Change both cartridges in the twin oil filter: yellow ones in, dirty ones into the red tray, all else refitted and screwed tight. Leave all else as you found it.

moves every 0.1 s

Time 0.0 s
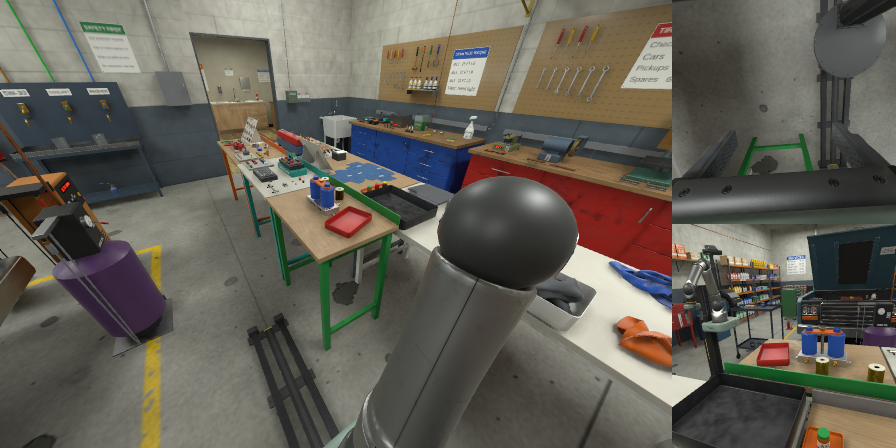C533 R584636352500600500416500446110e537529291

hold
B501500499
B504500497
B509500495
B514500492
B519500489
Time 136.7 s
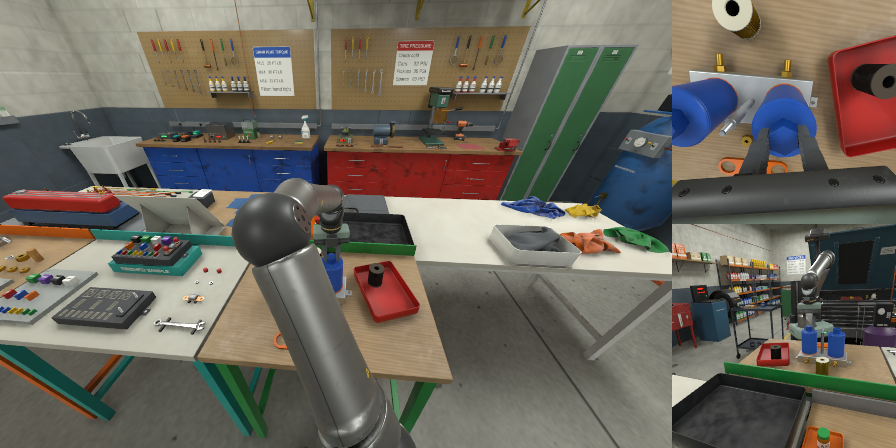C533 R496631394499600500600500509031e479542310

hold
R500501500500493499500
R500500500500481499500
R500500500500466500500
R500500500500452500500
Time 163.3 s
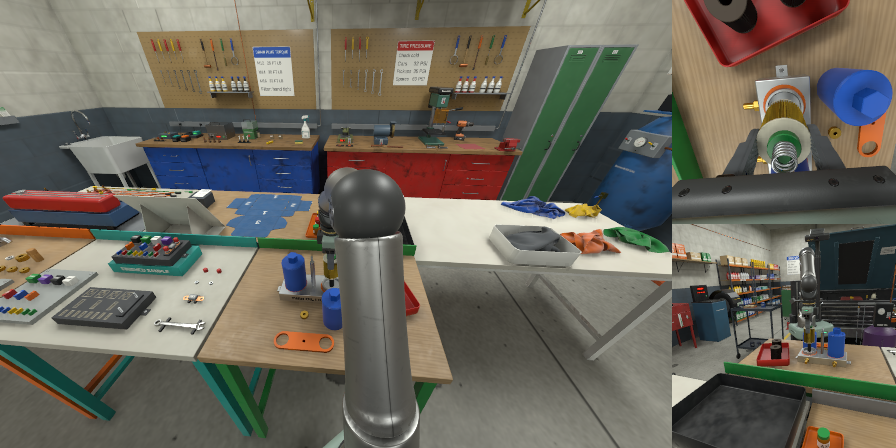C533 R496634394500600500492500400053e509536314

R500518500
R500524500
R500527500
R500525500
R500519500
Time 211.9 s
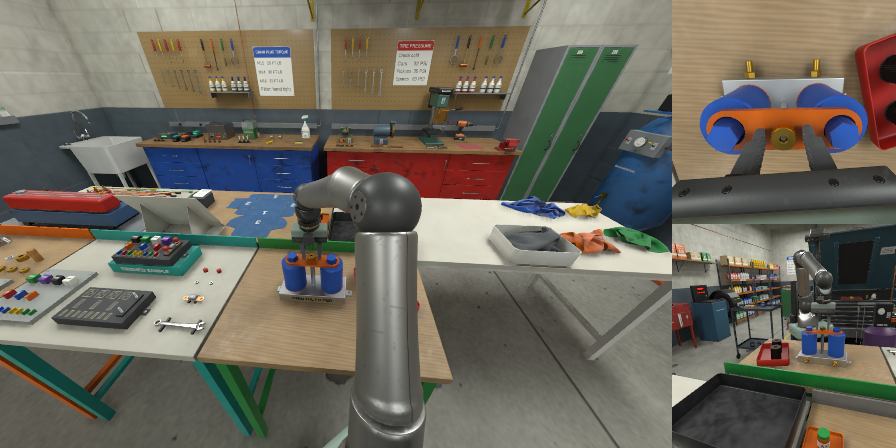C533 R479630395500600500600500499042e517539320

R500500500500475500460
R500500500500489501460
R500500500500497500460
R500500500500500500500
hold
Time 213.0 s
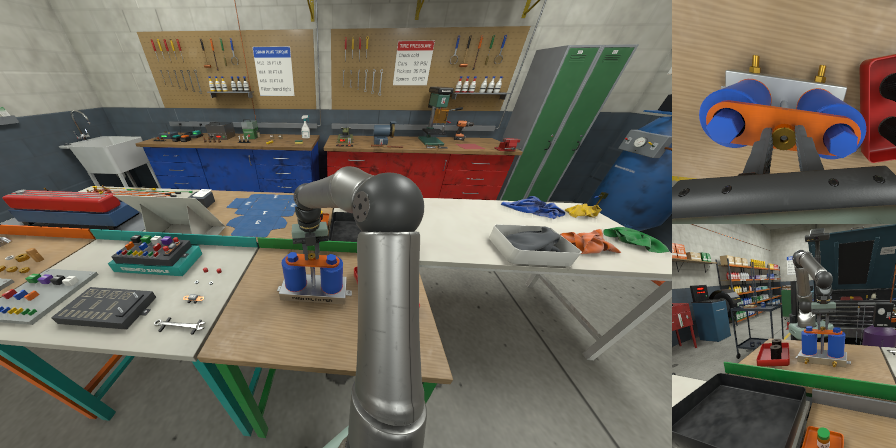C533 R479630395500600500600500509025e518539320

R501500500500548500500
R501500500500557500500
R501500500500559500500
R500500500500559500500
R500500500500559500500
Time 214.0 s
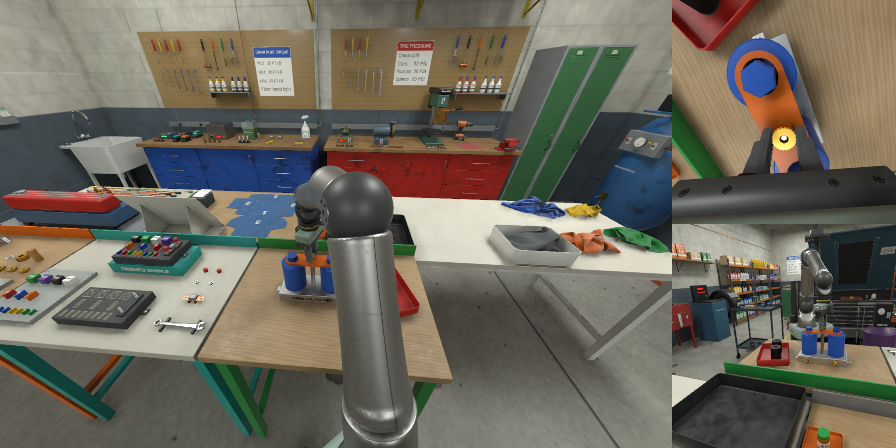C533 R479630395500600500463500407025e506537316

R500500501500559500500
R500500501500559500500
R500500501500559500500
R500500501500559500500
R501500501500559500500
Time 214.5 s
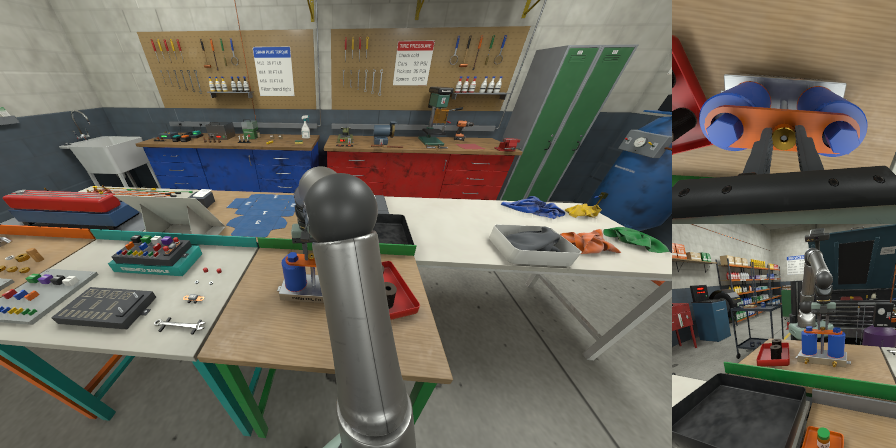C533 R479630395500600500400500492025e500537314

R501500501500559500500
R501500501500559500500
R501500501500559500500
R501500501500559500500
R501500501500559500500
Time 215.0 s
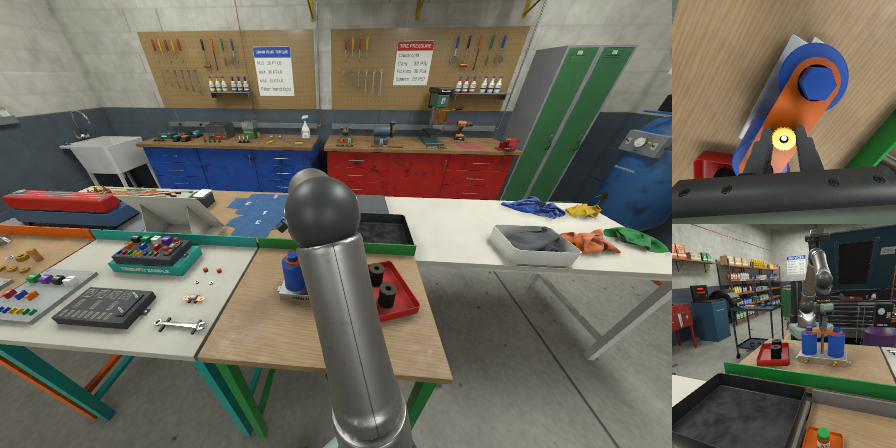C533 R479630395500600500460500591025e495538313

R501500501500559500500
R501500501500559500500
R501500501500559499500
R501500500500559499500
R501500500500560500500
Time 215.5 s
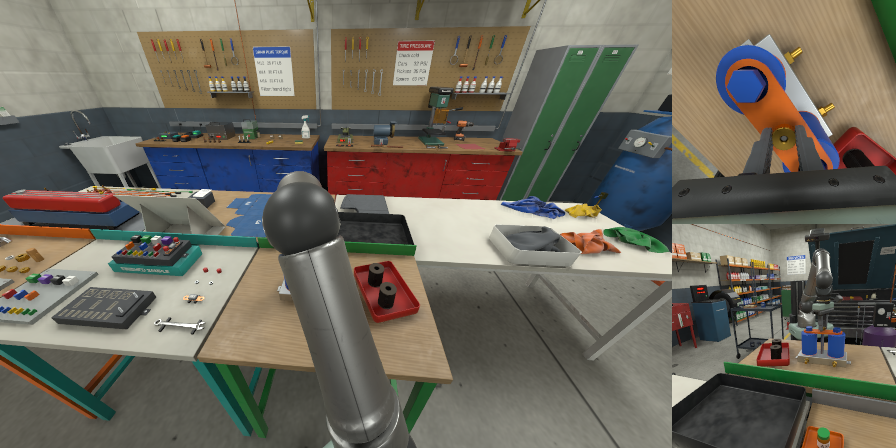C533 R479631395500600500565500576025e488539311

R501500500500553500500
R501500500500541500500e494503500
R501500500500525500500
R501500500500511500500
hold
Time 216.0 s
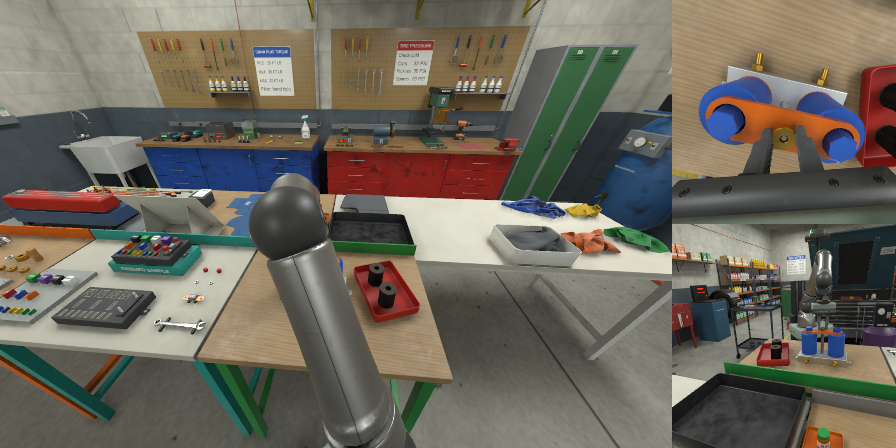C533 R479630395500600500598500522025e484540310

hold
R501500500500500500517
hold
hold
hold
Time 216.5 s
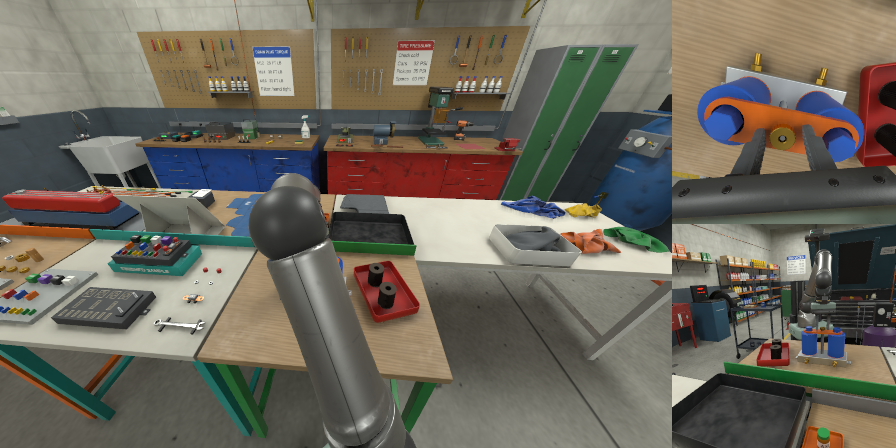C533 R479630395500600500598500521042e484540311

R499500500500497500500
R500500500500487500500
R500500500500474500500
R500500500500459500500
R500500500500447500500
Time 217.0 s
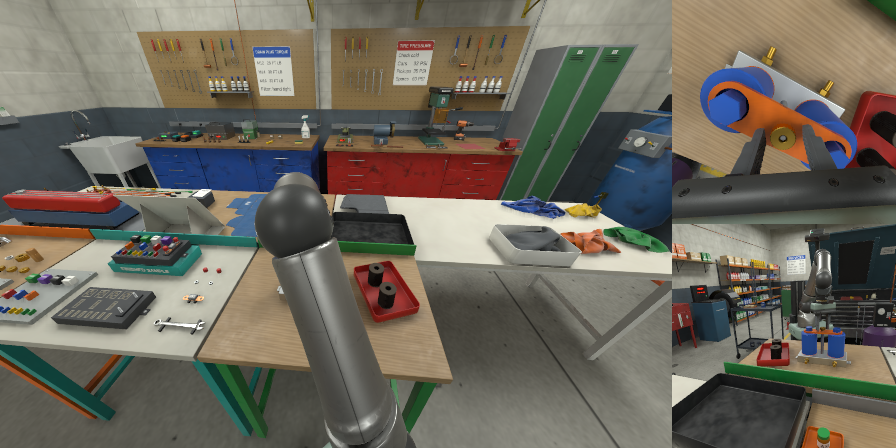C533 R479630395500600500583500556042e487539311

R500500500500442500500
R500500500500441500500
R499500500500441500500
R500500500500442500500
R500500500500441500500
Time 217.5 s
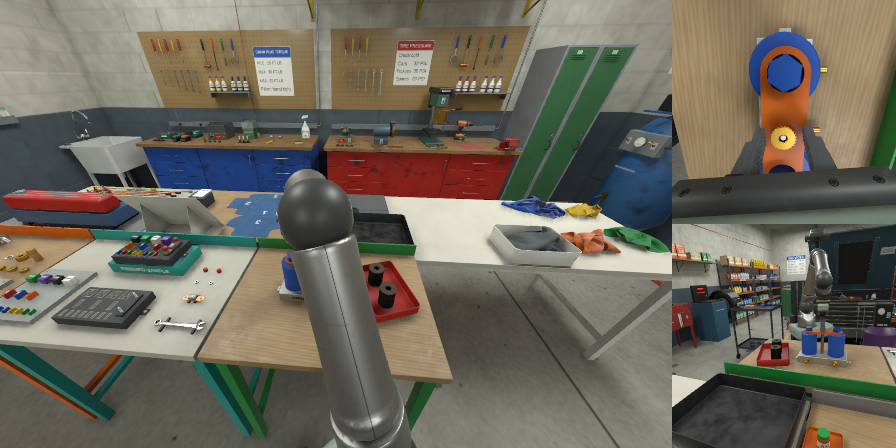C533 R479630395500600500486500599042e494538313

R500500500500441500500
R500500500500441500500
R500500500500441500500
R500500500500441500500
R500500500500441500500
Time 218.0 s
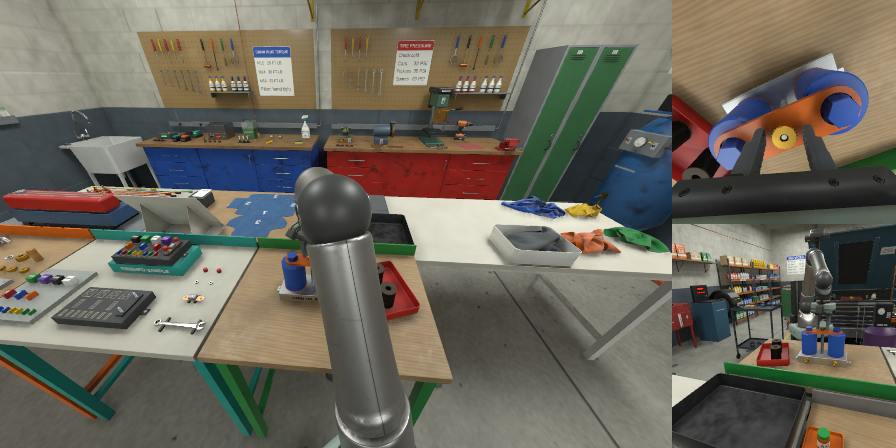C533 R479630395500600500405500530042e499537314

R500500500500441500500
R500500500500442500500
R500500500500441500500
R500500500500441500500
R500500500500441500500
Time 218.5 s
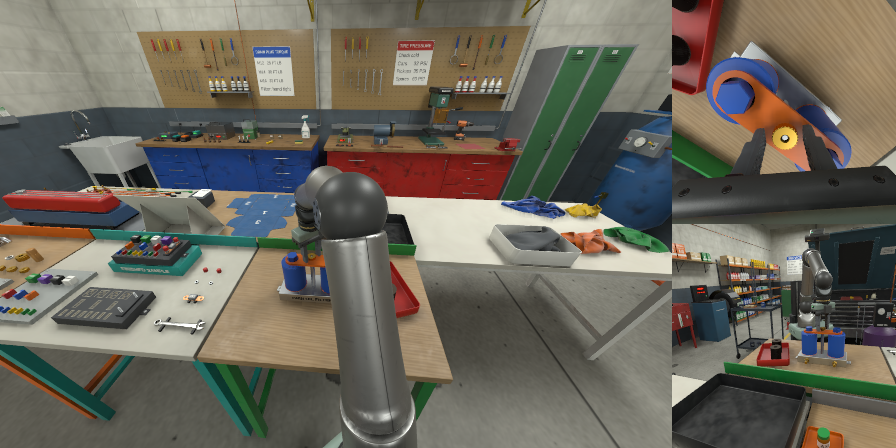C533 R479630395500600500424500435042e505537316

R500500500500441500500
R500500500500441500500
R500500500500442500500
R500500500500442500500
R500500500500441500500
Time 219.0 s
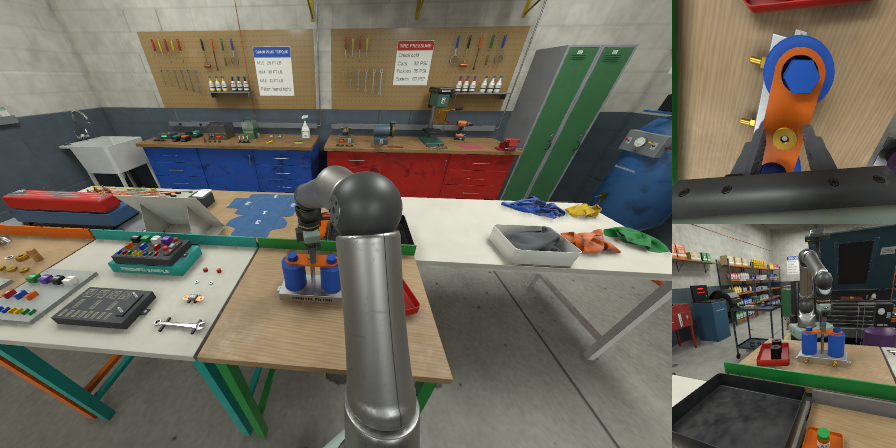C533 R479630395500600500535500406042e510538318

R500500500500441500500
R500500500500441500500
R501500500500441500500
R501500500500443500500
R500500500500454500500
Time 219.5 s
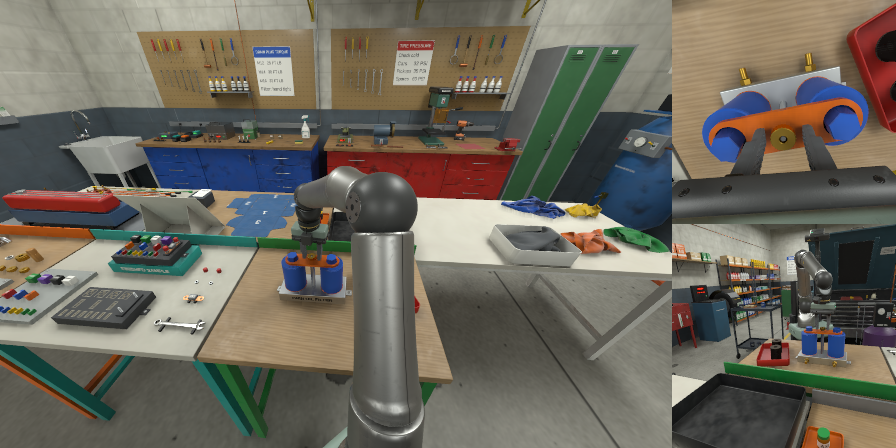C533 R479630395500600500600500490042e516539320

R499500500500467501460
R500500500500482501460
R500500500500494500460
R501500500500500500490
R501500500500503500490
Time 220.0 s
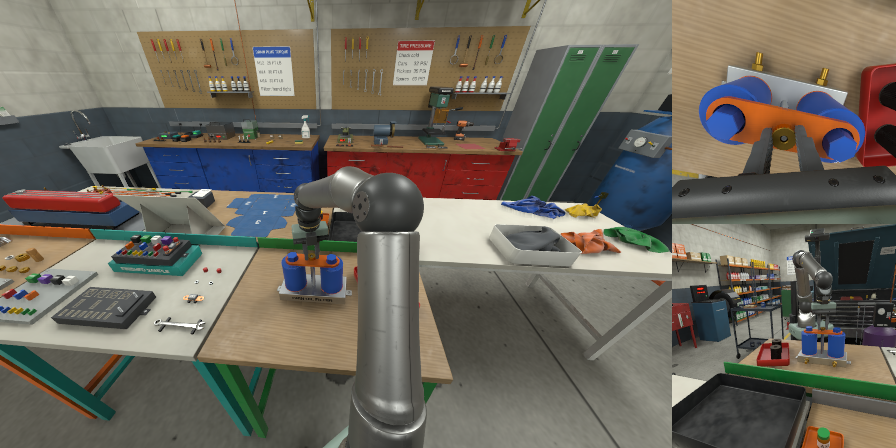C533 R479630395500600500598501522025e518539321

R501500500500513499490
R501500500500526500500
R501500500500541500500
R501500500500553499500
R501500500500558499500
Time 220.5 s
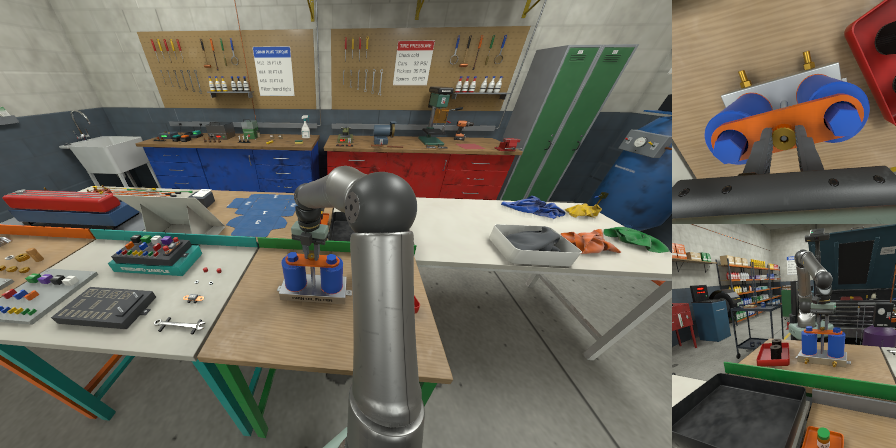C533 R479630395500600500597500474025e515538319

R500500500500559500500
R500500500500559500500
R500500500500559500500
R500501500500559500500
R500501500499559500500
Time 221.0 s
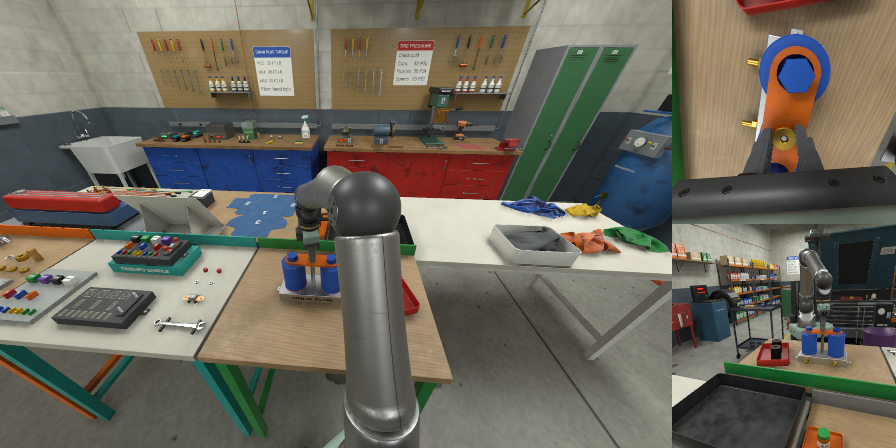C533 R479630395500600500507500400025e508537317

R500501501499559500500
R500501501499559500500
R500501501500559500500
R500501501500559500500
R500501501500559500500
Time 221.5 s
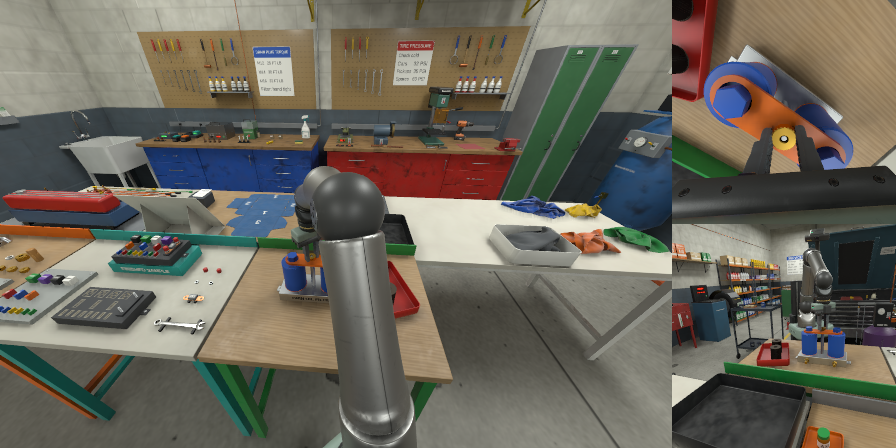C533 R479630395500600500413500450025e503537315

R500501501500559500500
R500501501500559500500
R501501501500559500500
R501501501500558500500
R501501501500559500500e493501500
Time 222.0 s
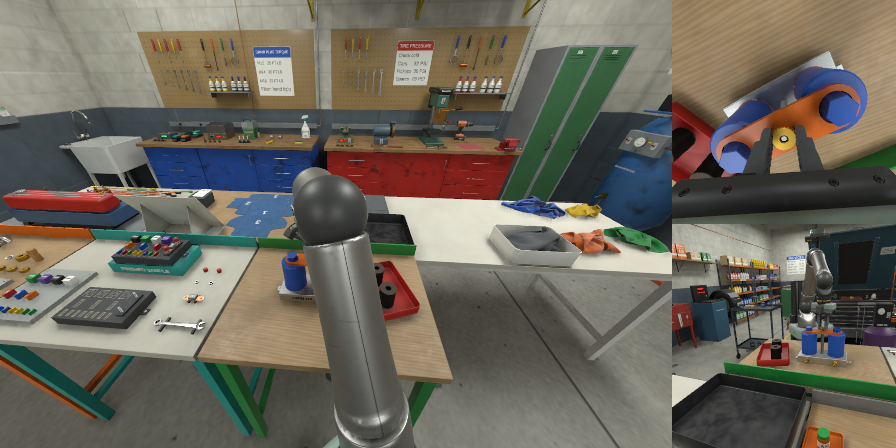C533 R479630395500600500411500547025e497537313

R501501501500559500500
R501501501500559500500
R501501501500559500500
R501501501500559500500
R501501501500559500500
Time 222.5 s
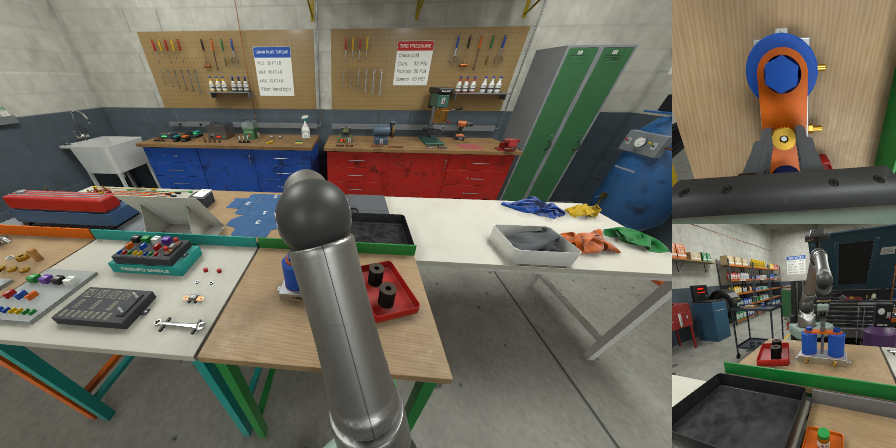C533 R479631395500600500514500599025e492538312

R501501501500559500500
R501501500500559500500
R501501500500557500500
R501501500500547500500
R501501500500534500500
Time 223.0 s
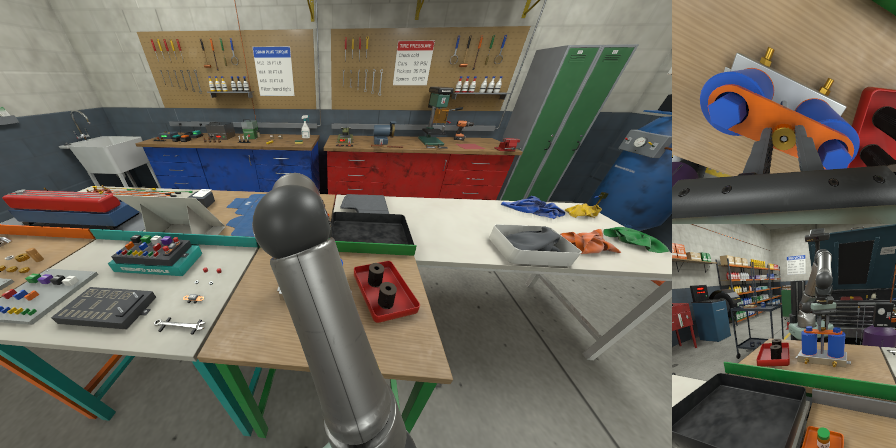C533 R479631395500600500593500537025e485540311

R501501500500518500500
hold
hold
R501501500500500500517
hold
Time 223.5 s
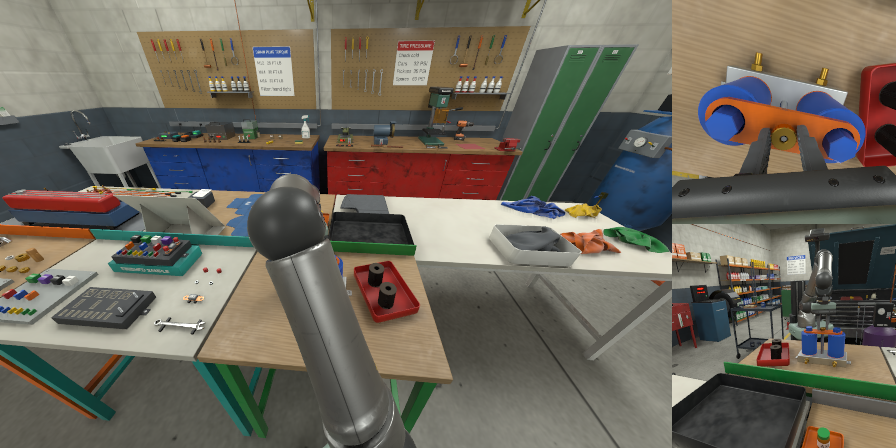C533 R479631395500600500598500521042e484540311

hold
hold
R500500500500498500500
R500500500500487500500
R500500500500474500500
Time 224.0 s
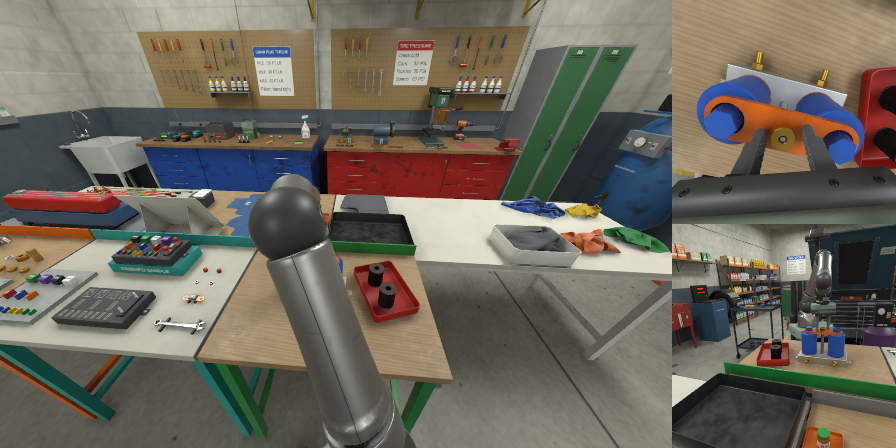C533 R479631395500600500596500529042e484540311

R500499500500459500500
R499499500500447500500
R500500500500442500500
R500500500500441500500
R500500500500441500500
